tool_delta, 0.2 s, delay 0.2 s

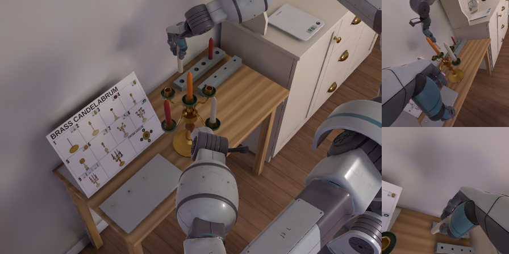R -54 1184 1271, 1 100 -1, -54 2 84, 9, tips 21 41 153, 30 70 154, 5 69 154. L 37 1165 769, 0 100 0, 23 0 -97, 65, tips 22 -15 153, 30 -100 155, 5 -100 155. Base. Camera 1485, 0 79 61, 100 1 0

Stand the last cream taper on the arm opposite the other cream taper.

R571445459500499499491t501510497i500494498m501495498 L500500500500500500499t500500500i500500500 B500500500
